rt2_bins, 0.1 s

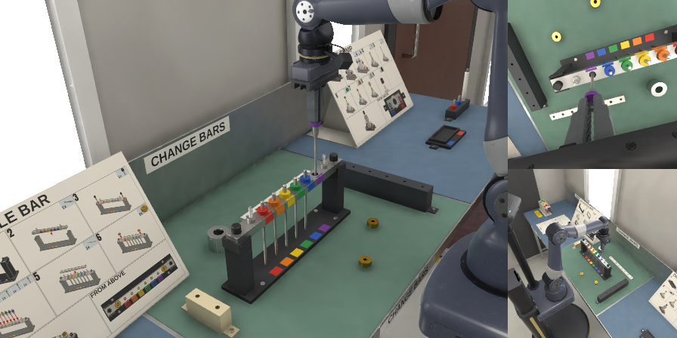R 482 12 294, 0 0 -100, -1 100 0, 7. Base. Camera -71 863 712, 58 -67 -47, -77 -63 -6

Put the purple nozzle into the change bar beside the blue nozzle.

0 128 128 115 128 128 128 255 128 128 128
